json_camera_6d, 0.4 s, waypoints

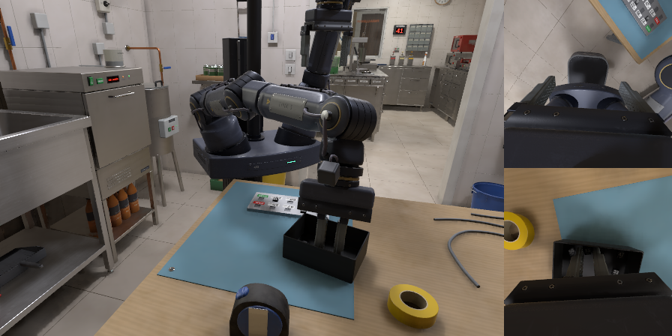R 123 145 495, -11 99 10, -93 -14 34, 16. L 190 -278 795, 0 93 37, -92 14 -37, 110. Camera 334, 0 -93 -36
{"right": {"position": [0.123, 0.145, 0.495], "rotation": [-0.351, 0.055, -0.935, -0.930, -0.136, 0.341], "gripper": 0.016}, "left": {"position": [0.190, -0.278, 0.795], "rotation": [0.393, 0.338, -0.855, -0.920, 0.143, -0.366], "gripper": 0.110}}

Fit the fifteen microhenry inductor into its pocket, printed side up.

{"right": {"position": [0.123, 0.145, 0.496], "rotation": [-0.351, 0.054, -0.935, -0.930, -0.135, 0.341], "gripper": 0.000}, "left": {"position": [0.190, -0.278, 0.795], "rotation": [0.393, 0.337, -0.856, -0.920, 0.143, -0.366], "gripper": 0.110}}
